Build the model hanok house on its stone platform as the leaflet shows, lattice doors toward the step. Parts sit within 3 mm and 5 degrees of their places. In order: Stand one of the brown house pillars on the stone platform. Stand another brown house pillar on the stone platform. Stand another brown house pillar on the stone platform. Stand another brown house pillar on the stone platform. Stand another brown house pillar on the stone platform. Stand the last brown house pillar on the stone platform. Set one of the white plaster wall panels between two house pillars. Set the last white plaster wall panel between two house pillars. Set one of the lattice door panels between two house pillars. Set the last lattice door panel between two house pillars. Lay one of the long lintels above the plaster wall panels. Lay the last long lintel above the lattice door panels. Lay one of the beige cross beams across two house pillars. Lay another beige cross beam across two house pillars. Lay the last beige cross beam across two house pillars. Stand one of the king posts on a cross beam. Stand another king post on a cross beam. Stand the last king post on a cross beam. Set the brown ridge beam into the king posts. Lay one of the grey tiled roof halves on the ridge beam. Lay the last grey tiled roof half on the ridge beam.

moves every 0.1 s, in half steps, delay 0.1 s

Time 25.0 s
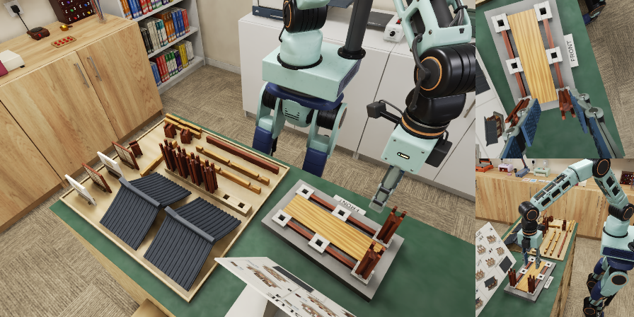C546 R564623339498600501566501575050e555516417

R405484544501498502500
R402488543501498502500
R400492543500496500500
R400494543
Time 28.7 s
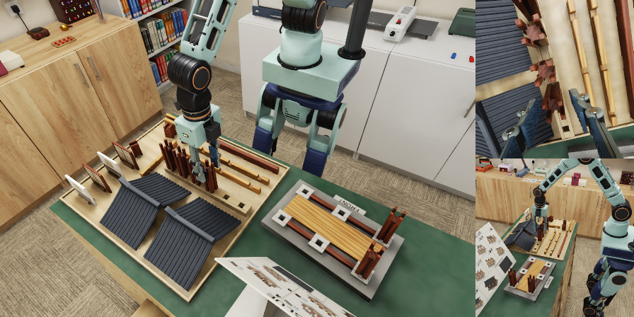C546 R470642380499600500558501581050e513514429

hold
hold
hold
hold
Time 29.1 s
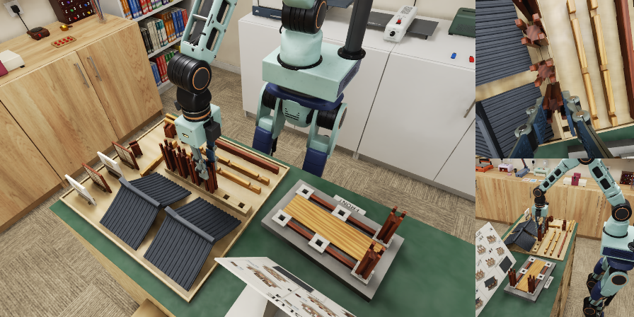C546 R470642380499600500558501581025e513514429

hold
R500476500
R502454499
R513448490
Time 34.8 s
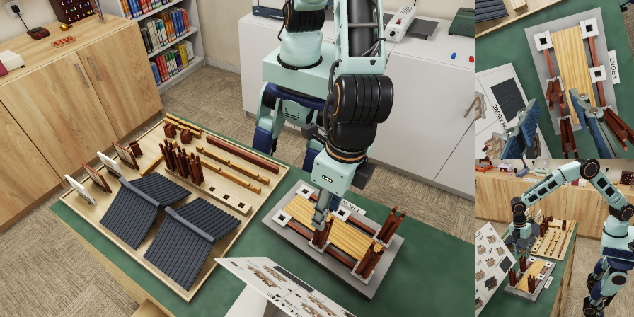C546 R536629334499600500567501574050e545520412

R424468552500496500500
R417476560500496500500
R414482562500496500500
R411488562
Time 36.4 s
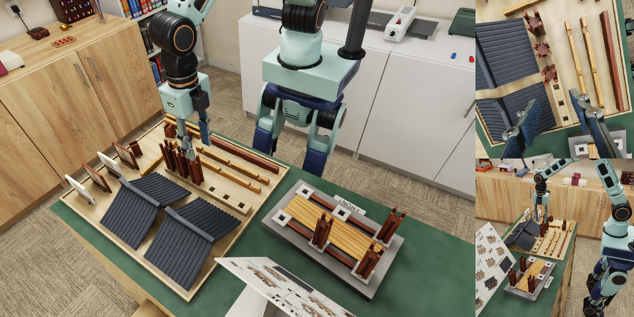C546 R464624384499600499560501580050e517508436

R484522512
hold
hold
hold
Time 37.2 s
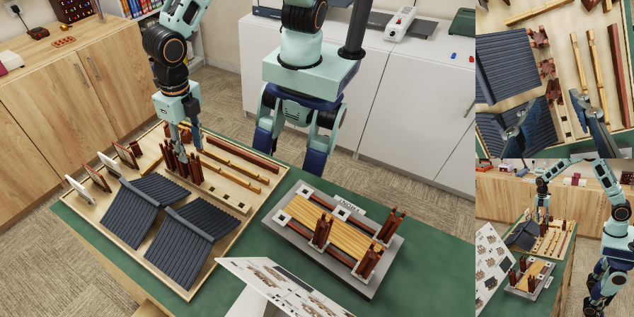C546 R459632388499600500558501581050e513510434

R500538500
R500534500
R500526500
R500520500
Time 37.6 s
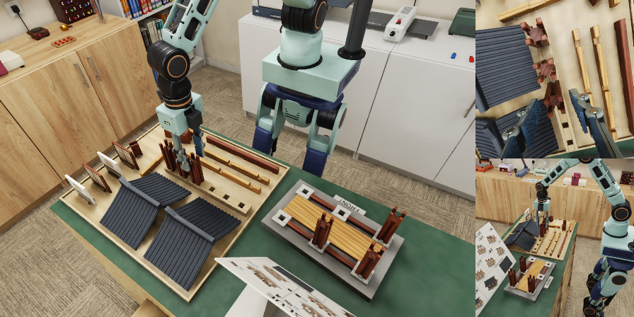C546 R459640387499600500558501581050e511513431

R500510500
hold
hold
R500500500500500500464
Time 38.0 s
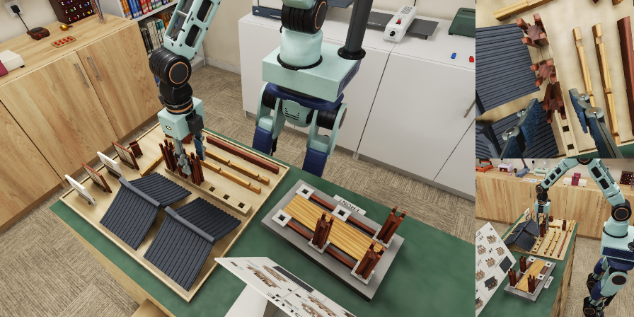C546 R459642387499600500558501581050e510515430

hold
hold
hold
hold
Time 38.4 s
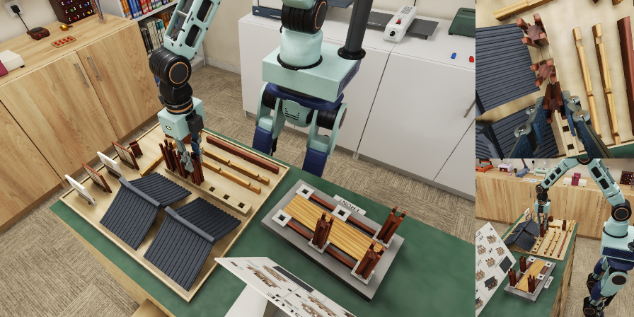C546 R459642387499600500558501581026e510515430

hold
hold
hold
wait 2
R500474500
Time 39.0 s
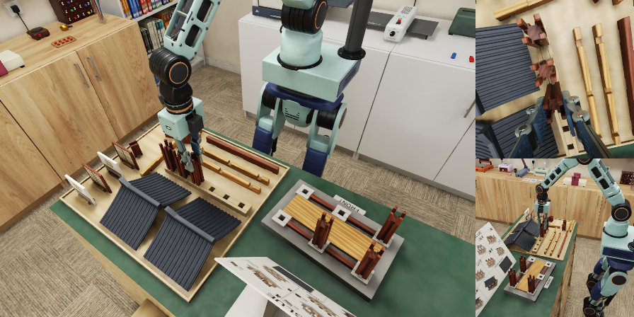C546 R459642387499600500558501581025e510515430

R504450499
R520444493
R539452486500502500500
R566460475
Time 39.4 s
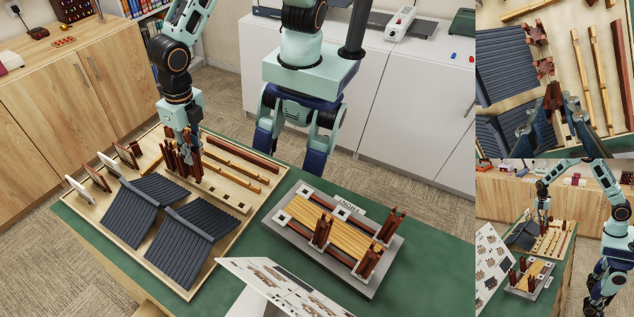C546 R461634387499600499558501581025e514511433

R587466470500504500500
R598474464
R601480462502504499500
R602486463502504499500
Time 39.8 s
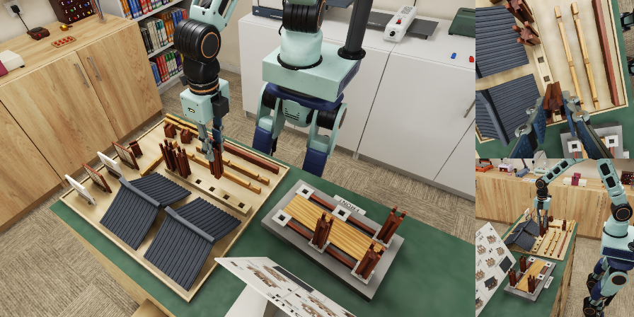C546 R478627380498600499560502580025e524505436

R602490463
R602492463500502500500
R604494462500504500500e529496498
R605496464e528498494
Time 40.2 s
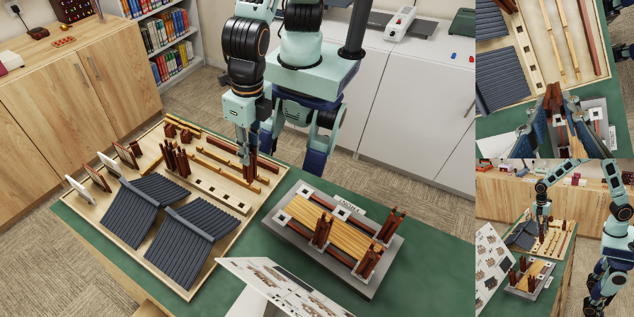C546 R501624372498600500562502578025e534503437

R602498463500504497500
R604502462
R601506462500504500500
R602510463
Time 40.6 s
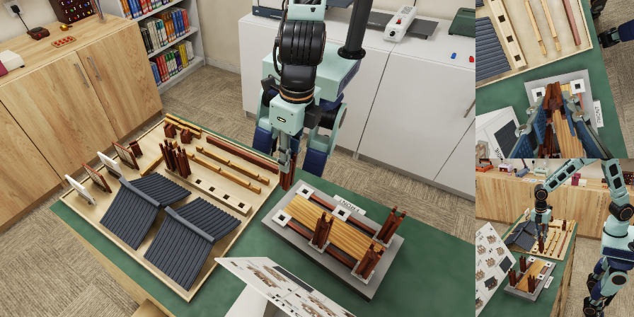C546 R524624364499600500564501577025e541504434

R602514463499504498500
R596520465499504498500
R589526468499504498500
R568534477
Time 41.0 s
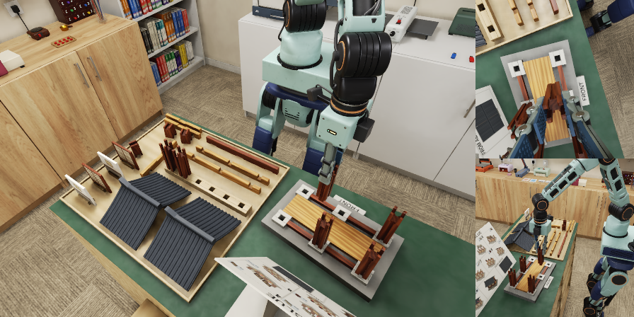C546 R546627356498600500567501575025e549507428

R542536486
R517522492
hold
hold
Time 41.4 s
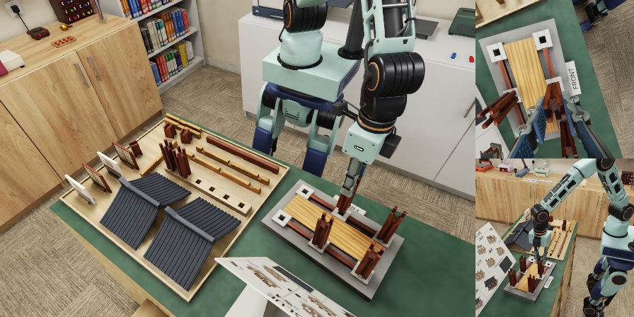C546 R556633353499600500567501574025e553511423

hold
R500502500
R500504500
R502508499
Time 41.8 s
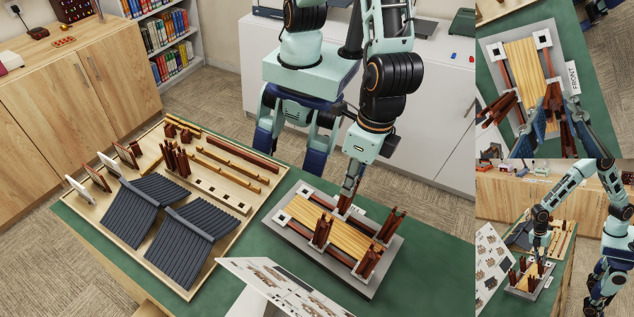C546 R556633353499600500567501574025e553511423

R502510499
R500508500
R498508501
R498508501
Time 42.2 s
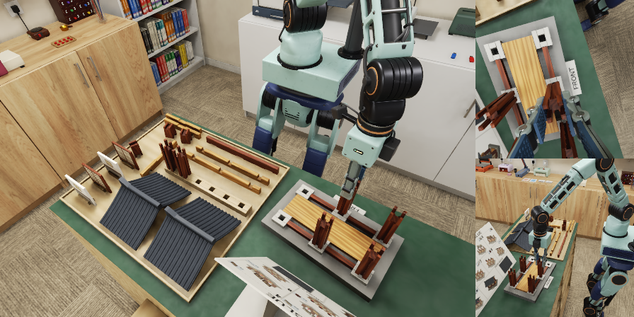C546 R556635353499600500567501574025e553512422

R500510500
R500510500501502502500
R500510500
R500510500
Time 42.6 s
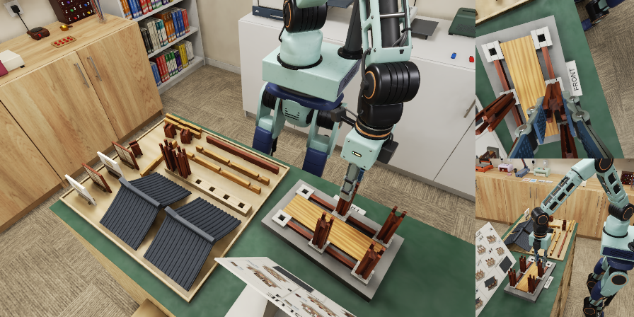C546 R556637353499600500568501574025e554513421

R500510500
R500508500
R498508501
R498508501
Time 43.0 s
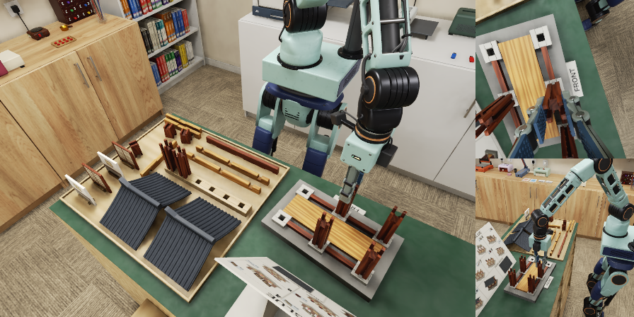C546 R556639353498600500568501574025e554514420

R498506501
hold
hold
R500500500500500500500
hold
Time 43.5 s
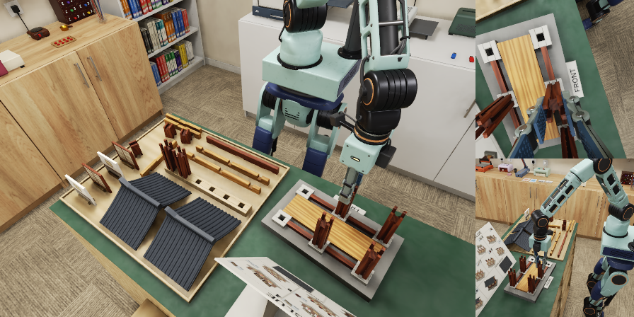C546 R556640353499600500568501574025e554514420

hold
hold
R500500500500500500517
hold
hold
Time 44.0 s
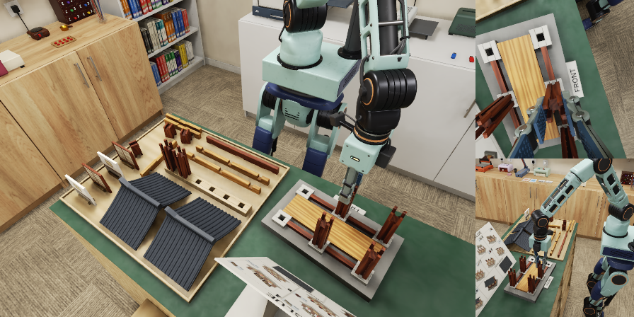C546 R556640353499600500568501574026e554514420

hold
hold
hold
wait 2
R500476500501500502500
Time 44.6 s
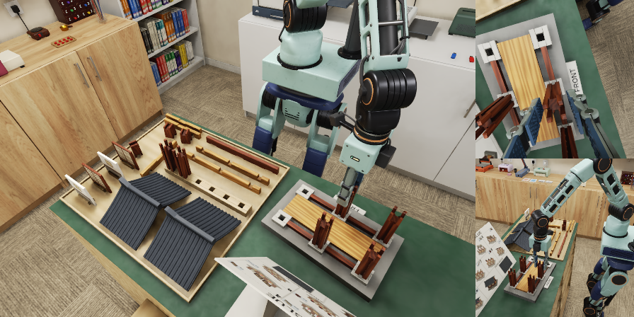C546 R556640353499600500568501574042e554514420

R500450500501500502508
R495440504
R485448506
R462456513500498500500
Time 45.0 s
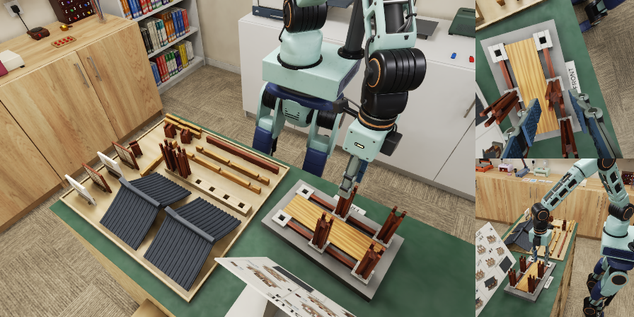C546 R555630353498600500568501574050e553510424

R440462523500496500500
R420468533
R408474537502498499500
R402480539500496500500
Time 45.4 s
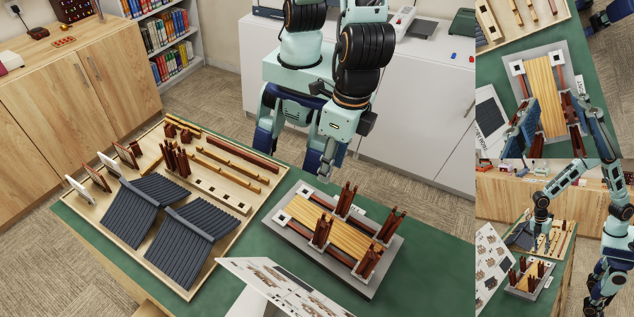C546 R541622359498600500566501575050e548505431

R402486539500496500500
R404488539
R403490538501498502500
R402494539501496502500
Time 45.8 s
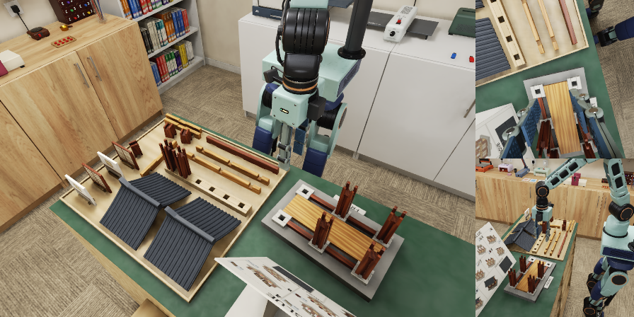C546 R520619367499600499565501576050e541502438

R403496538
R402498539500498500500
R402498539
R402500539501498502500
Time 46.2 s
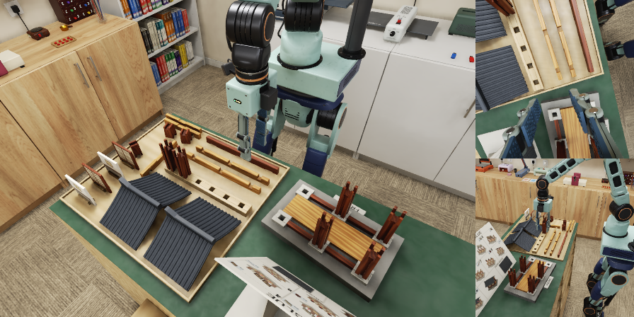C546 R498618376499600499563501578050e535501441

R402504539501496502500
R403506538
R402508539500498500500
R402510539498498501500
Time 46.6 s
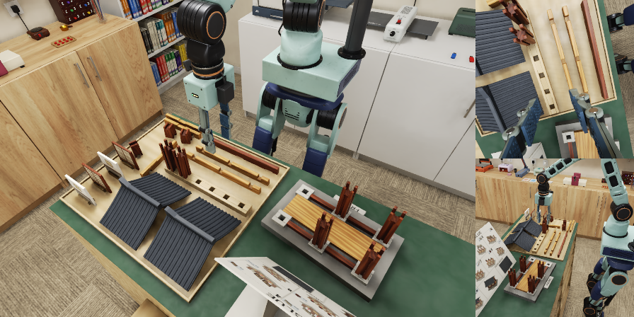C546 R476619384499600500561501579050e527502440

R404516539498496501500
R408522537
R417528532501498502500
R438532524501498502500
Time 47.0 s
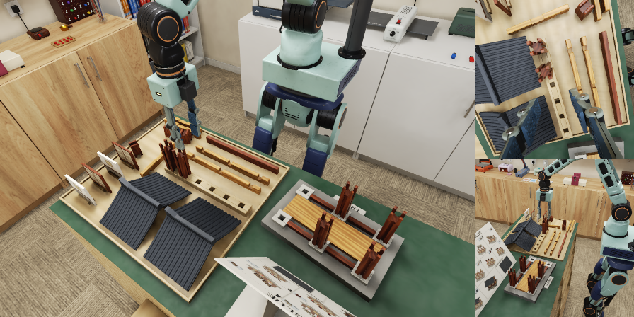C546 R456623392499600500559501580050e517506439

R462532516
R483520508
R496508501
hold
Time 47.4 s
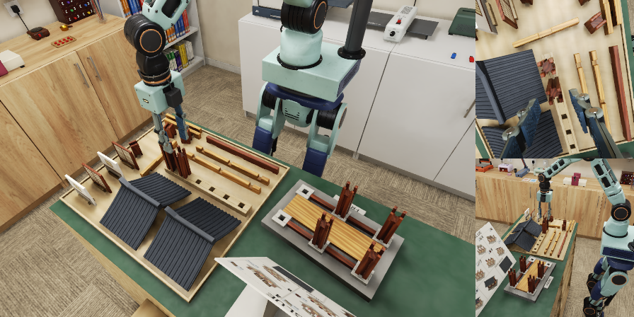C546 R448628395499600500559501581050e510510436

hold
R500512500
R501524502497498500500
R501534502
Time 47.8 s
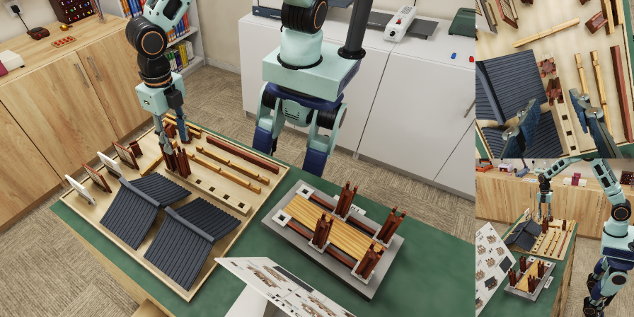C546 R449630395499600500559501581050e510511436

R498538501
R500540500
R500536500
R500528500
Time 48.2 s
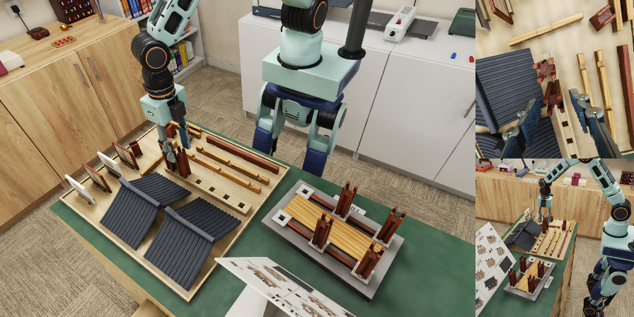C546 R449639395499600499558502582050e507514434

R501520502
R500510500
hold
hold
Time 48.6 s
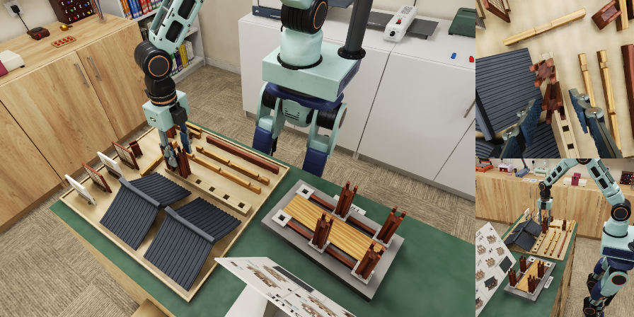C546 R448642395499600499558502582050e505515432

R500500500500500500464
hold
hold
hold
hold
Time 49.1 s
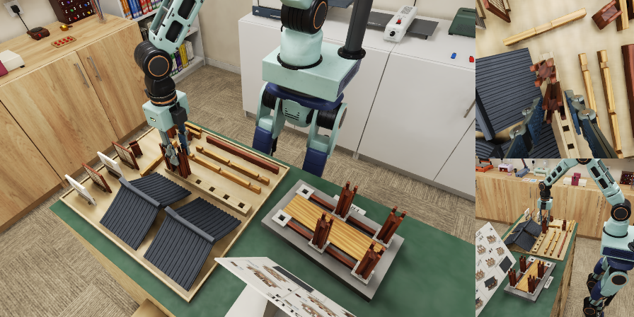C546 R448642395499600499558502582030e505515432

hold
hold
hold
hold
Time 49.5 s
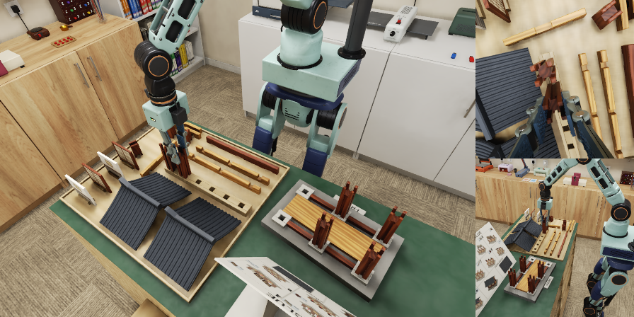C546 R448642395499600499558502582025e505515432

hold
R500476500
R503454498
R514450492
R527458482500502500500
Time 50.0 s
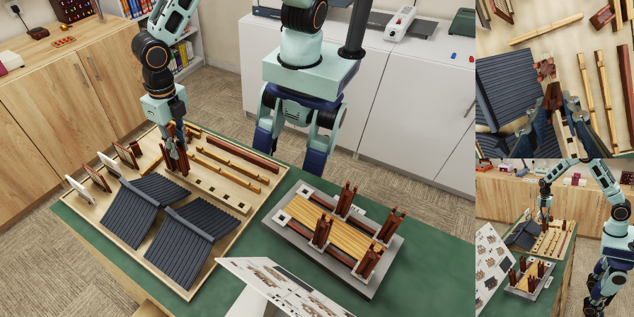C546 R449636395499600499558502582025e507513434

R547464470502504499500
R568468457502504499500
R580476450
R583482448500504500500
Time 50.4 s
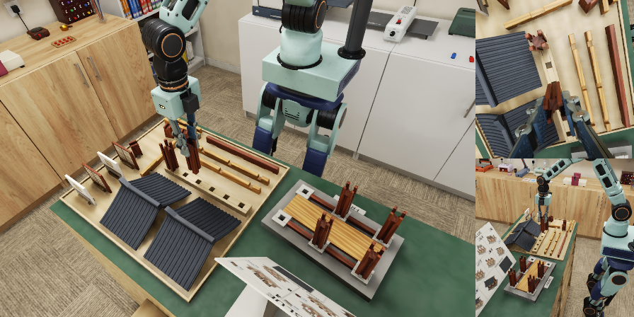C546 R461628387499600499560502580025e515509435

R584486445
R584490445502504499500
R585494446502504499500
R585496446500504500500
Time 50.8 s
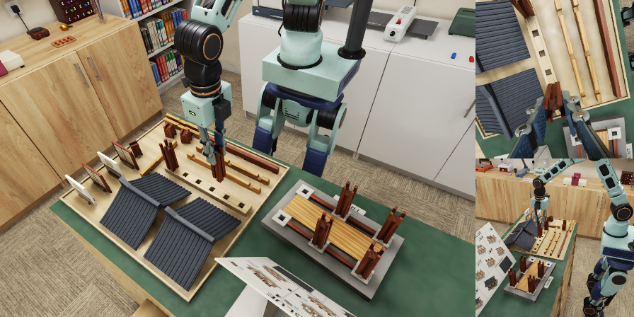C546 R479626376498600500562501578025e525507433

R585496446499504498500
R584500445499504498500
R584506445499504498500
R583510448500504500500
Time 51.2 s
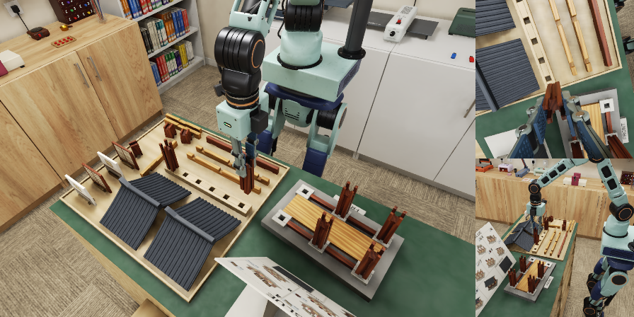C546 R498625364499600499565501576025e532507430

R580516450500504500500
R572522453500504500500
R552528466
R533530480499502498500e501514482
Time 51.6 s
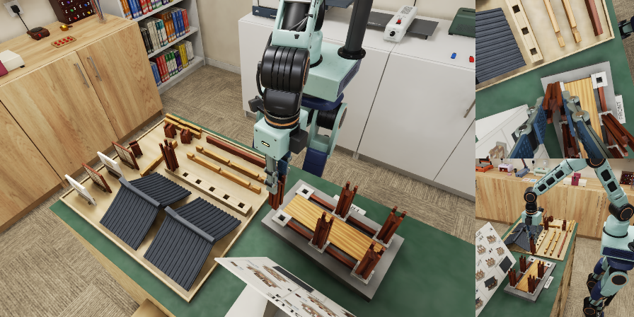C546 R514629353498600500567501574025e539511423

R516520491
hold
hold
hold
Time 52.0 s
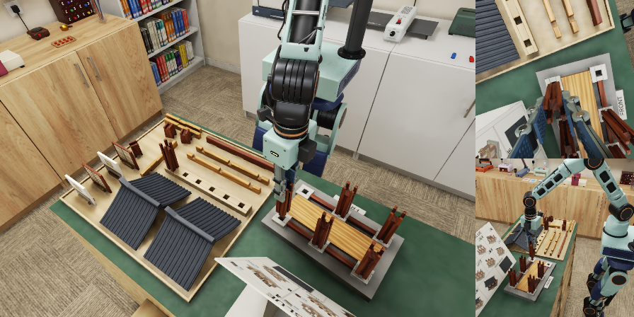C546 R517633352499600499567501574025e539513421

R500502500
R499506498500500503500
R499508498
R500510500
R500510500
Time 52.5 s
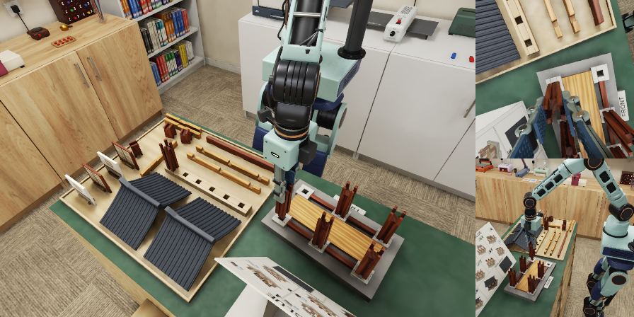C546 R517634351498600499567502574025e540513420

R500508500
R500508500
R500510500
R500510500
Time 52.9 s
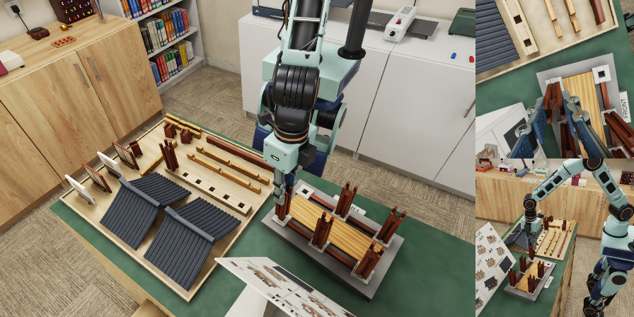C546 R517636351498600499567502574025e540514419

R500510503
R500510503
R498510501
R500510500
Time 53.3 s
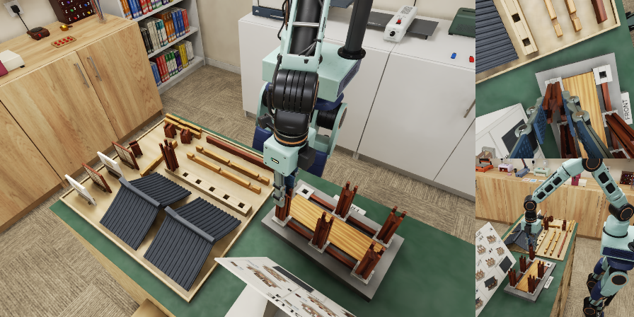C546 R517638352498600499567502574025e539514419

R500510500
R498508501
hold
hold
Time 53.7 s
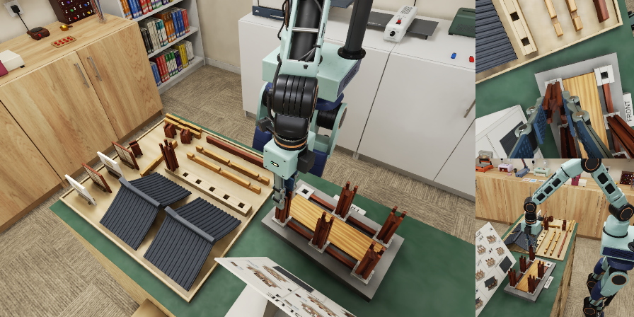C546 R517640351498600499567502574025e539515418

R500500500
hold
R500500500503500500517
hold
